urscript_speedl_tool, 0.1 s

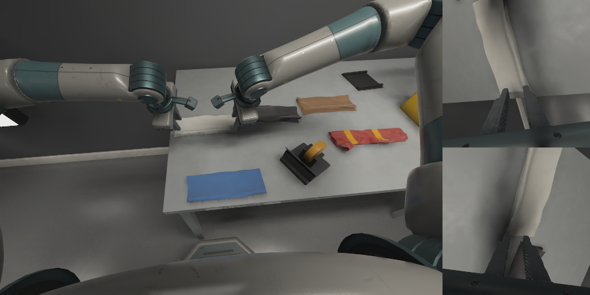R 56 457 452, -6 91 41, -20 -41 89, 25. L -160 456 433, -1 91 42, -4 42 -91, 29. Base. Head -6 54. Camera 1385, 0 82 58, 100 0 0

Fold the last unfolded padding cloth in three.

speedl(in_tool([-0.003, 0.020, 0.001, 0.09, 0.14, -0.66]), a=5) # right
rq_move(195) # right
speedl(in_tool([-0.004, -0.015, 0.010, -0.17, 0.18, 0.64]), a=5) # left
rq_move(198) # left
set_base([0.000, 0.000, 0.00])
set_head([0.00, 0.00])
